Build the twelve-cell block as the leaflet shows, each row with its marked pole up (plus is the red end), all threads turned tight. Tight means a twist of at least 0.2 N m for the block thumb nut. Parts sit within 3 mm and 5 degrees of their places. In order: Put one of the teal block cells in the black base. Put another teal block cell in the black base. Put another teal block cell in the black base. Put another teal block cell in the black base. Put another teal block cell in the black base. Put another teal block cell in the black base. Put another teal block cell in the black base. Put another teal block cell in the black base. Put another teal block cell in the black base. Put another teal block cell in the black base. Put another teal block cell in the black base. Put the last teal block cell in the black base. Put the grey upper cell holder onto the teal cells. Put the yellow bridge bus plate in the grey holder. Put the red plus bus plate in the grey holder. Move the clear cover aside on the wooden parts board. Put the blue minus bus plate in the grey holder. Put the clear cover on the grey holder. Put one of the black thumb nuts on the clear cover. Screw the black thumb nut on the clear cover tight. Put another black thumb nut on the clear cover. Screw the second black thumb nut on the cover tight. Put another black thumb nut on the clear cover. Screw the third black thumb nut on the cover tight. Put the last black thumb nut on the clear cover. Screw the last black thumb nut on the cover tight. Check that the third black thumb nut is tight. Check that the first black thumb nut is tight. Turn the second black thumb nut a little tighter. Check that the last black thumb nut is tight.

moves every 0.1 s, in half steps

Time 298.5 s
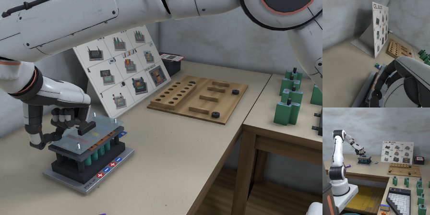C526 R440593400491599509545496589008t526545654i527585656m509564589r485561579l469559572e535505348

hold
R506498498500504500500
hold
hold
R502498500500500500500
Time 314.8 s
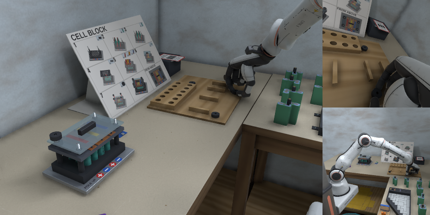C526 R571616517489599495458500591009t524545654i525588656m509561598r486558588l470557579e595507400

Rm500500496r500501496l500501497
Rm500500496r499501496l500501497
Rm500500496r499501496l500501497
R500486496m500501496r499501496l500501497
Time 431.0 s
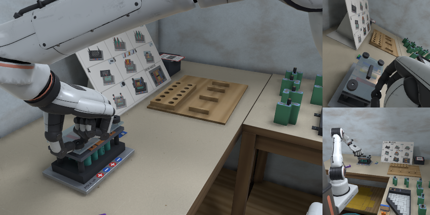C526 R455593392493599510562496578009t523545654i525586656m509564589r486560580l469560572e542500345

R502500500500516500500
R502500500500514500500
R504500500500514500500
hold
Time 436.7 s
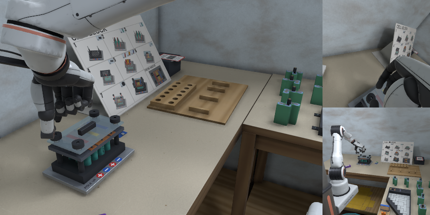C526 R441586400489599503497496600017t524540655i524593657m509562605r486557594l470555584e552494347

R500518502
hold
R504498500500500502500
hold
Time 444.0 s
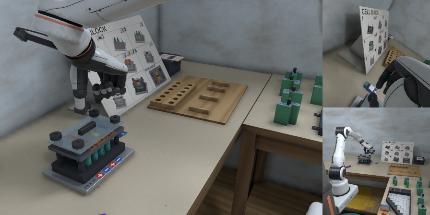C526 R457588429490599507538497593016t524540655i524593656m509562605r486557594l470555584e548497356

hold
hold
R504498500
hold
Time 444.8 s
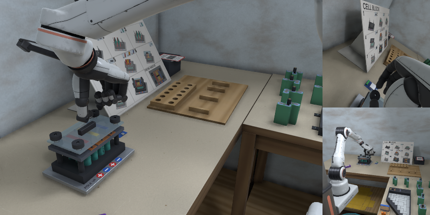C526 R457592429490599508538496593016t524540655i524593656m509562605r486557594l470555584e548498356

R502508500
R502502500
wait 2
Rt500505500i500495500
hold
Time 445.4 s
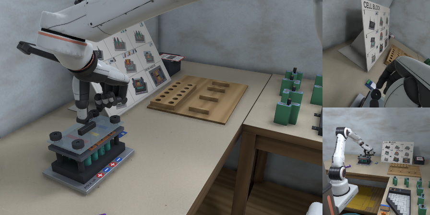C526 R457593429490599508538496593016t524540655i524593656m509562605r486557594l470555584e547498356

Ri500495500
Rt500498500i501495500
Ri501495500
Rt500501499i500498499
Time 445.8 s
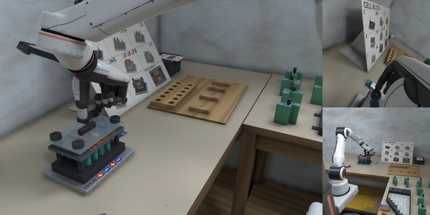C526 R457593429490599508538496593012t524542655i525587657m509562605r486557594l470555584e547498356

Rt501509496i501492495m500500497r500500497l500501497
Rt502516493i503487492m500500495r500500496l501500496
Rt502517493i503485492r500500496l501501496
Rt502517494i503484493m500500495r500500496l501501496
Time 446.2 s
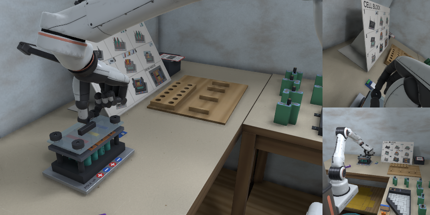C526 R457593429490599508538496593008t524544653i526586655m509562600r486557590l470556581e547498356

R502498500500504500500m500500496r499500496
R502498498500510500500m500500496r499501496l500501497
R502498498500512500500i502484492m500500496r500501496l500501497
R502498498500514500500m500500496r500501496l500501497
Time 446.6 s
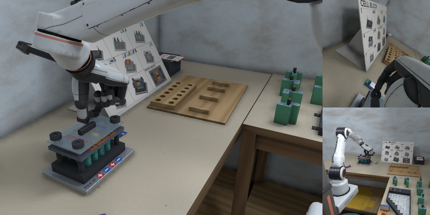C526 R457593429491599509543496590008t524545654i526586656m509562595r486558585l470558576e546499357

R502498498500514500500m500500496r500501496l500501497
R502498498500516500500m500501496l500501497
R502498498500516500500r499502498l500501498
R502498500500514500500m500502498r499502498
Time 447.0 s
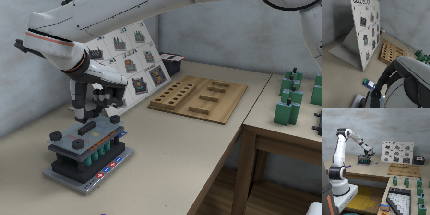C526 R457593428492599509553496585008t524545654i525586656m509563590r486559581l469559573e542501358

R502498500500514500500
R502498498500514500500
R502498498500514500500
R502498498500514500500
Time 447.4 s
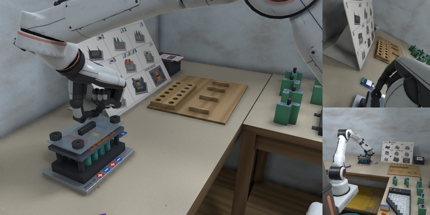C526 R457593428493599510561496579009t523545654i525586656m509564589r485560580l469559572e539504359

R502498498500516500500
R502498500500516500500
R502498500500514500500
R502498498500514500500
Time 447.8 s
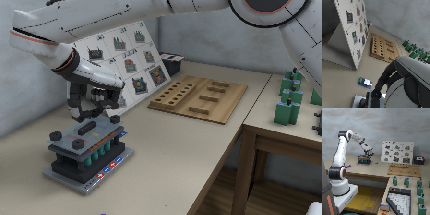C526 R457593428494599511570496572009t523545654i525586656m509564589r485560580l469559572e536507360

R502498498500516500500
R502498498500516500500
R502498498500514500500
R504498498500514500500
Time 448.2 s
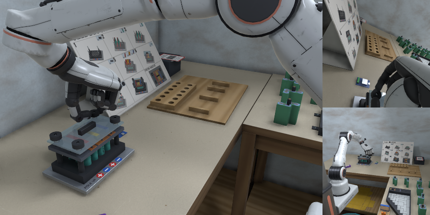C526 R457593428495599511577496564009t522545654i525586656m509564589r485560580l469559572e533510361

R504500498500512500500
R502500500500508500500
hold
Rt506517493r500501499
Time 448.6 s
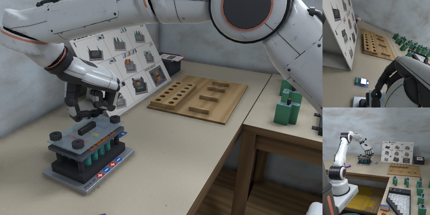C526 R457593428496599512581496559009t522545654i525586656m509564589r485560580l469559572e532512362

hold
R502498498500504500500
R502498500500508500500
R502500500500512500500
R502498500500516500500
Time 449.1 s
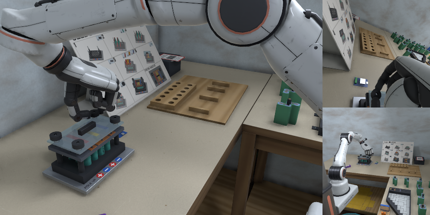C526 R457593428497599512583496555009t522545654i525586656m509564589r486561579l469559572e530514363

R502498500500516502500
R502500500500516502500
R502498502500516500500
R500498502500514500500
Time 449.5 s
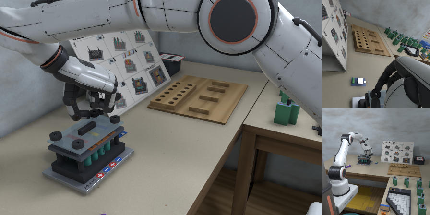C526 R457593428497599512588497547009t522545654i525586656m509564589r486561579l469559572e528518364

R502500502500512500500
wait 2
Rt505513494i502487494
Rt502505498i501495498
Rt500499500i500501500
Rt500499500
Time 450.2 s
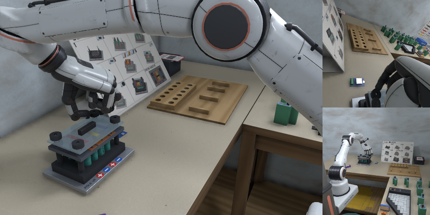C526 R457593428498599512591497541010t521544654i525586656m509564589r486561579l469559572e526520365

Rt501499500i500501500
Rt501498500i500502500
R502498500t501496501i500504500
Ri499504500
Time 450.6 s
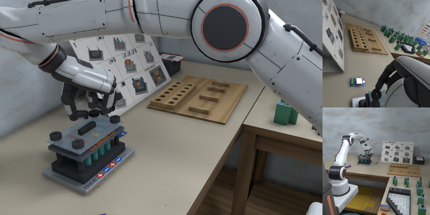C526 R457593428498599512591497541016t522540654i525590656m509564589r486561579l469559572e526520365

Rt500499500i499503500m500499503r500499502l500499502
Rt501501500m500499508r500499505l501497504
Rt502501500m500499508r500498505l501497508
Rm500500509r500498509l500499505
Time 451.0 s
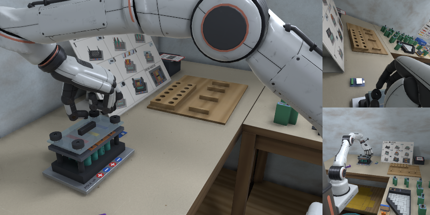C526 R457593428498599512591497541016t523540655i524592656m509563597r486559585l469556578e526520365

Rm500499508l500500503
Rt501500500m500499506r500501505l501500502
Rm500500503r500500503l501500502
Rm500500502r500500503l501500502
Rr500499502l500500502
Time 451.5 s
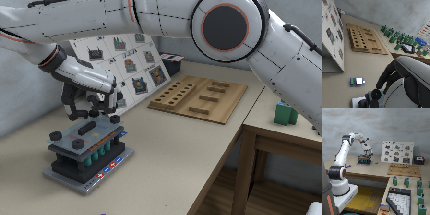C526 R457593428498599512591497541016t524540655i524593656m509562604r486558592l469556581e526520365

Rl500500502
hold
Rl501499501
Rl501499501
R502498500500498500500
R504496502500474500500
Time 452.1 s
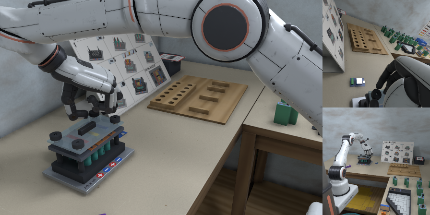C526 R457593428498599512590496543016t524540655i524593656m509561605r486557594l470555584e526520365

R504492502500448500500
R504490500500436500500
R504496500500432500500
R504500500502432502500
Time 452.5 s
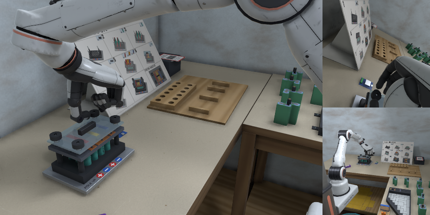C526 R457593429493599509559496581016t524540655i524593656m509561605r486557594l470555584e538506359

R504500500502436502500
R502498498500460502500
R502498498500484502500
hold
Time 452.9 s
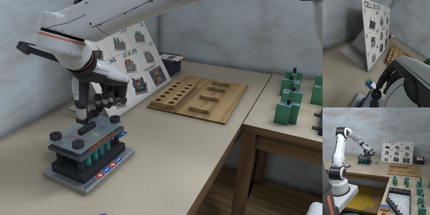C526 R457593428490599507537497593016t524540655i524593656m509561605r486557594l470555584e547498356

hold
R502498500t500502500i500498500
R500498502t500505500i500495500
Ri501495500
R502498500500502500500i501495500
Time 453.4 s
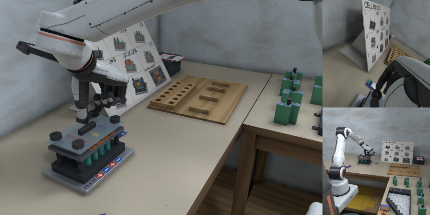C526 R456593429490599508538497593012t524543655i525590657m509561605r486557594l470555584e547498356

R502498500500506500500t500498500i501495500
R502498500500512500500t500501498i500497498
R502498498500514500500t501509496i501491495m500500496r500500496l500501497
R502498498500514500500t502516493i502486492l501501496
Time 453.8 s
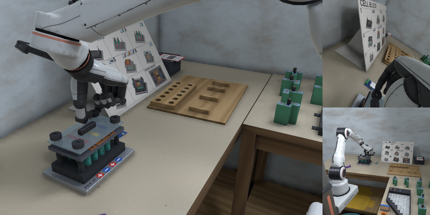C526 R457593429491599508543496590011t524543654i525587656m509562605r486557594l470555584e545500357

R502498498500514500500t502517493i503485492m500500495r500500496
R502498498500514500500t502517493i503484492m500500495r500500496l501501497
R502496498500514500500r500500496l501501497
R502496498500516500500m500500496r500501496l500501497
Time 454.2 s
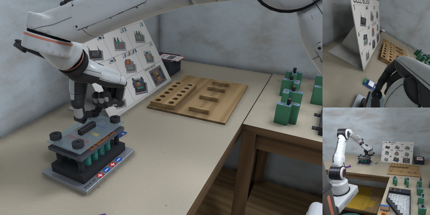C526 R456593429492599509554496584008t523545653i525586656m509562597r486557587l470557578e542502358

R502496498500516500500t503516494m500500496r500501496l500501497
R502496498500514500500t504515495i503485494m500500496r500501496l500501497
R502498498500514500500t504510497i502489496m500500496r499501496l500501497
R502498498500514502500m500501496r499501496l500501497
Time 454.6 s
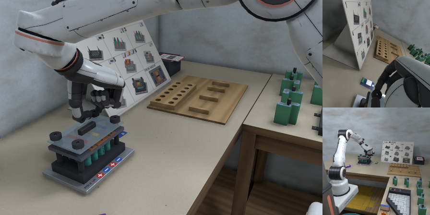C526 R457593429493599510563496578008t523545654i526586656m509562592r486558582l470558574e538505359

R502498500500514500500t504512495i502487494r499501497
R502498500500514500500t504514495i502486493m500502498r500502498
R502498500500516500500t504516494i502484492
R502498498500516500500t505516493r500502499
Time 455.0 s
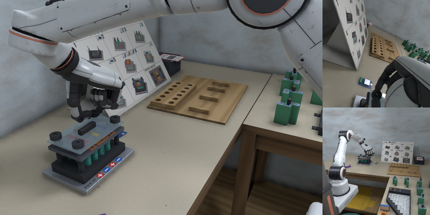C526 R457593429494599511571497570009t522545654i525586656m509564589r486560579l469559572e536508360

R502498498500512500500i503484492
hold
R502498498500506500500
R502498500500500500500
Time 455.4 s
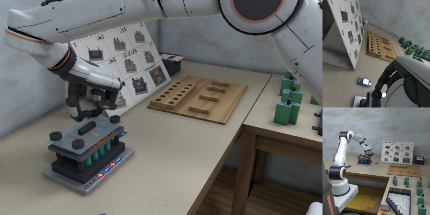C526 R457593429495599511574497567008t521545654i525586656m509564589r486561579l469559572e534510361

hold
hold
Rt507516494
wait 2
R502498498500508500500
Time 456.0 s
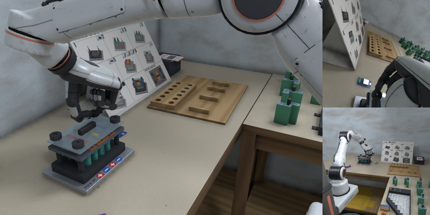C526 R457593429495599511574496567008t521545654i525586656m509564589r486561579l469559572e534509361

R504500496500514500500
R502500496500516500500
R502500496500514500500t508516494
R502500498500510500500
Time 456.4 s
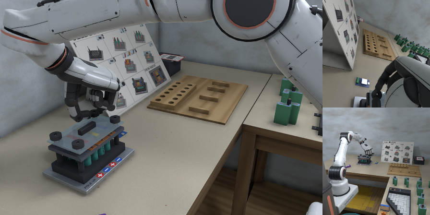C526 R457593429496599512580496560008t521545654i525586656m509564589r486561579l469559572e532512362

R502498500500496500500
hold
hold
hold
hold
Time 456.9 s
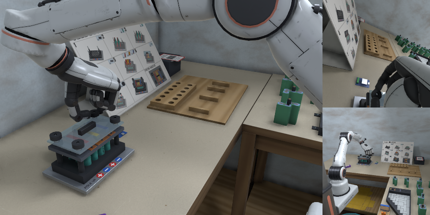C526 R457593428495599512578496562009t523545654i525586656m509564589r486561579l469559572e532511361

R502498498500508500500
R502500498500514500500
R502500498500516500500
R502498498500516500500
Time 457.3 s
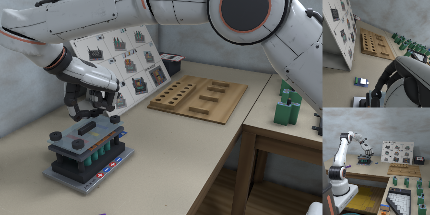C526 R457593428496599512582496557009t523545654i525586656m509564589r486561579l469559572e531513362

R502500498500516500500
R502498500500496500500
hold
Rt508517494
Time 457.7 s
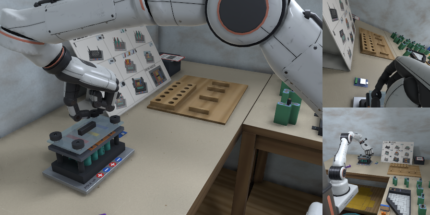C526 R457593428496599512582496556009t523545654i525586656m509564589r486561579l469559572e530514362

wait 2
Rt505512496i502489495
Rt502503499i501496499
Rt500499500i500501500
Rt500499500
R502500498500502500500t500498500i499501500
Rt501498500i500502500
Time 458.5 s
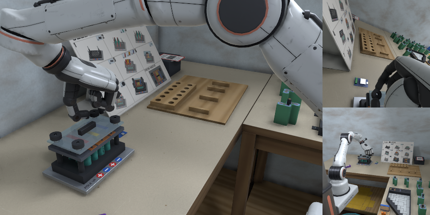C526 R457593428496599512583496556012t522543654i525588657m509564589r486561579l469559572e530514362

Rt500496500i499504499
R504498500t500497500
Rt500499500m500500501r500500501l500500501
Rt501500500i500501500m500499507r500499502l500499502
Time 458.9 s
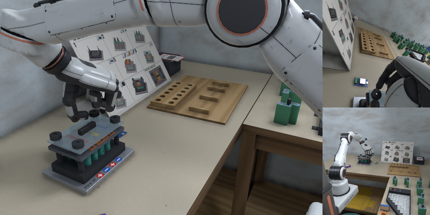C526 R457593428496599512583496556017t522540654i524592656m509564589r486561579l469559572e530514362

R502498500m500497510r500497509l501497507
Rt501500500m500498511r500498506l501498504
Rm500500508l501498507
Rm500501505r500498505l501499506
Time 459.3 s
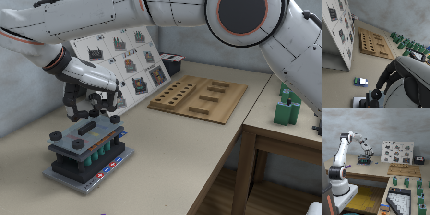C526 R457593428496599512583496555016t523540654i524593656m509561602r486558587l469556579e530514362

Rt501500500m500500503
Rr500499504
R502494500r500500503l500500501
R504478500500498500500r500501502
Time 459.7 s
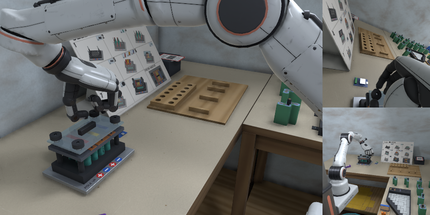C526 R457593428496599512583496555016t524540654i524593656m509561605r486556592l470556584e530514362

R506464498500494500500r500501502
R510464495500488500500
R515474493500480500500
R517480493500476500500
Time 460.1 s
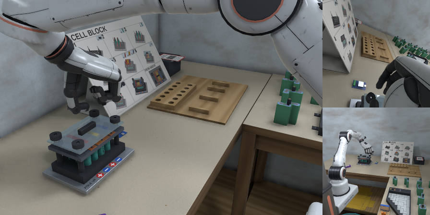C526 R458586427495599512577496563016t524540654i524593656m509561605r486557594l469555584e535508360

R521486491500472500500
R523488492500468500500
R523488490500466502500
R525488490500466502500
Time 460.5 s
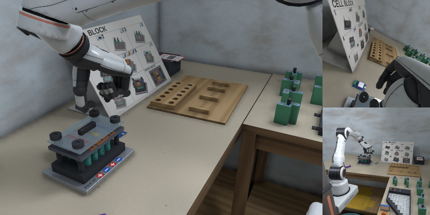C526 R462584426493599510563496578016t524540654i524593656m509561605r486557594l469555584e546498356

R525490490500466500500
R523494490500466500500
R523496490500466500500
R523496490500470500500
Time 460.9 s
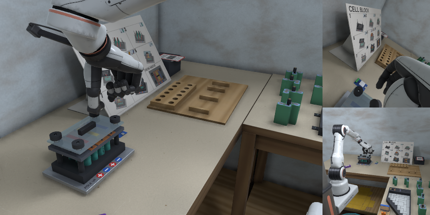C526 R467583423490599508537497593016t524540654i524593656m509561605r486557594l469555584e559491352

R519498491500474500500
R517500493500478500500
R514504495500480500500
R514506495500482502500
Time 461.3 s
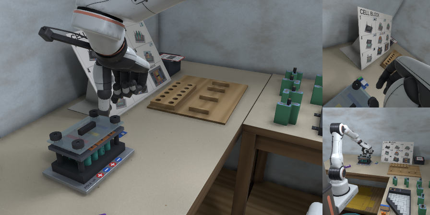C526 R470584421489599506519497598016t524540654i524593656m509561605r486557594l469555584e567488349

R512510495500484502500
R510520495500488500500
R508526497500492500500
R504516498
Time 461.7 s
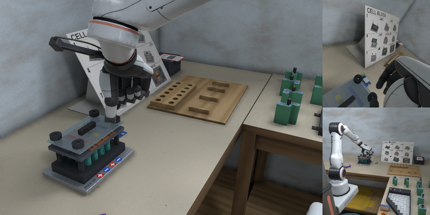C526 R472587420489599504510497599016t524540654i524593656m509561605r486557594l469555584e570487348

hold
hold
R502498500
R502500500
R502508502
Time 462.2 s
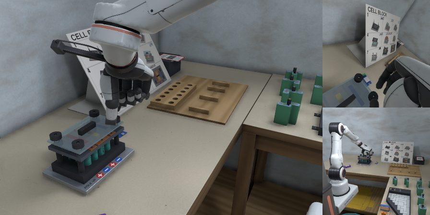C526 R472589420488599504510497599016t524540654i524593656m509561605r486557594l469555584e570487348

R502516502
R502520500
R502516500
R502508500
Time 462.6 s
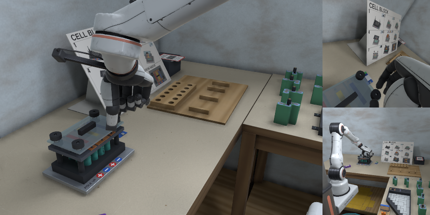C526 R472593420488599504510497599016t524540654i524593656m509561605r486557594l469555584e568487349

R502502500
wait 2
Rt500503500i500497500
Rt500505500i500496500
Ri500496500
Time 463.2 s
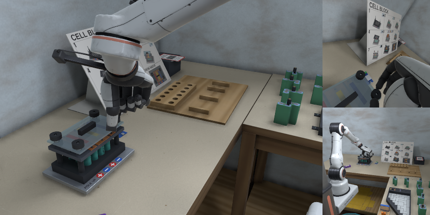C526 R472593420488599504510497599013t524542654i525591656m509561605r486557594l469555584e568487349

Rt500498500i501496500
Ri500496500
Rt500499500i500499500
Rt501508498i501494497m500500498r500500498l501500498
